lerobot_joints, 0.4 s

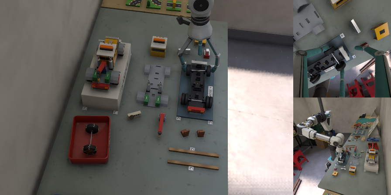R joints 93 59 -110 80 -85 78 -25, 523 -384 44, -13 -3 -99, -70 -71 11, 101, tips 0 -58 199, 49 28 200, -49 29 200. Torso joints 368. Camera 372 553 1016, 22 -58 -79, -92 -39 3
{"j1.pos": 92.7, "j2.pos": 59.1, "j3.pos": -110.3, "j4.pos": 79.9, "j5.pos": -85.4, "j6.pos": 78.5, "j7.pos": -25.2, "grip.pos": 58, "thumb_x.pos": 0.0, "thumb_y.pos": -57.8, "thumb_z.pos": 199.3, "index_x.pos": 48.5, "index_y.pos": 28.1, "index_z.pos": 199.6, "middle_x.pos": -48.7, "middle_y.pos": 28.6, "middle_z.pos": 199.7, "t1.pos": 368.2}

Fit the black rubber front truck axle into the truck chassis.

{"j1.pos": 92.7, "j2.pos": 59.8, "j3.pos": -110.3, "j4.pos": 80.9, "j5.pos": -85.9, "j6.pos": 77.9, "j7.pos": -24.8, "grip.pos": 61, "thumb_x.pos": 0.0, "thumb_y.pos": -60.1, "thumb_z.pos": 199.3, "index_x.pos": 50.6, "index_y.pos": 29.0, "index_z.pos": 199.6, "middle_x.pos": -50.6, "middle_y.pos": 29.7, "middle_z.pos": 199.7, "t1.pos": 368.2}
